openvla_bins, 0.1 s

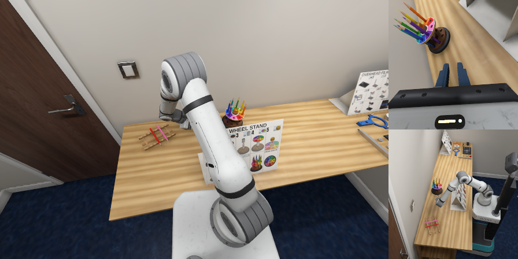R 30 -37 857, 75 21 63, -14 98 -15, 17. Base. Camera 784, 0 -62 -78

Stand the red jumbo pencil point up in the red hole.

109 132 129 130 123 143 39 128 128 128
